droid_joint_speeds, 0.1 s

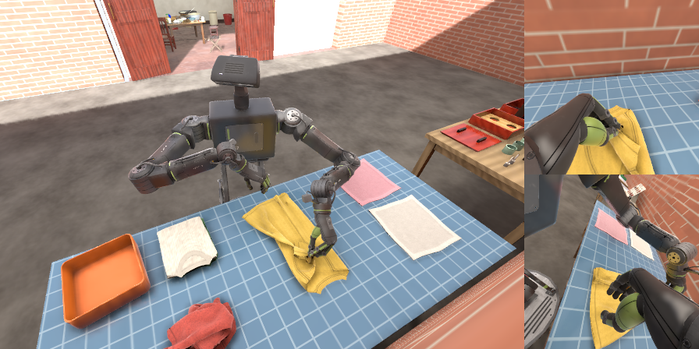R joints 87 32 -75 129 89 -66 12, 296 21 899, 0 0 -100, 7 100 0, 30, tips 15 25 124, 21 70 125, 4 70 125, -12 70 122, -28 72 109. L joints 59 45 -54 104 41 -68 89, 596 169 853, 25 -51 -83, -89 -45 1, 0, tips 12 -42 124, 22 -49 125, 1 -50 126, -12 -46 122, -27 -49 109. Torso joints 283. Base. Camera 984 -68 1607, -73 12 -68, 16 99 0

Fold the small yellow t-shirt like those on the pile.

[0.00, 0.00, 0.00, 0.00, 0.00, 0.00, 0.00, 0.69, 0.000, 0.000, 0.000, 0.000, 0.000, 0.000, 0.000, 0.000, 0.000, 0.000, 0.000, 0.000, 0.000, 0.000, 0.000, -0.30, 0.21, 0.11, 0.14, -0.13, 0.31, 0.23, 1.00, 0.000, 0.000, 0.000, 0.000, 0.000, 0.000, 0.000, 0.000, 0.000, 0.000, 0.000, 0.000, 0.000, 0.000, 0.000, 0.000, 0.000, 0.000, 0.00]
